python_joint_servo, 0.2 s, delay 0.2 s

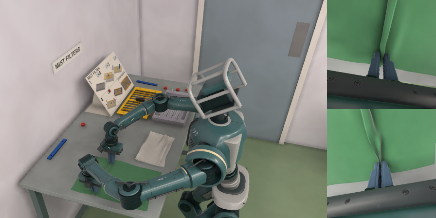R joints 90 -3 -104 52 -78 73 -35, 551 58 14, 2 11 -99, 100 -3 1, 3. L joints 87 43 -96 76 -84 78 -60, 549 259 15, -1 -11 -99, -100 3 0, 9. Torso joints 363. Base. Camera -14 1104 1171, 22 -79 -57, -96 -28 2
right.servo_j([1.572, -0.054, -1.814, 0.904, -1.361, 1.280, -0.612])
right.gripper.move(0.003)
left.servo_j([1.523, 0.750, -1.681, 1.318, -1.467, 1.368, -1.048])
left.gripper.move(0.009)
torso.move(0.363)
base.move(0.000, 0.000, 0.000)

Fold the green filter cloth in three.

right.servo_j([1.652, -0.021, -1.780, 0.990, -1.332, 1.342, -0.560])
right.gripper.move(0.000)
left.servo_j([1.586, 0.787, -1.658, 1.385, -1.444, 1.446, -1.012])
left.gripper.move(0.000)
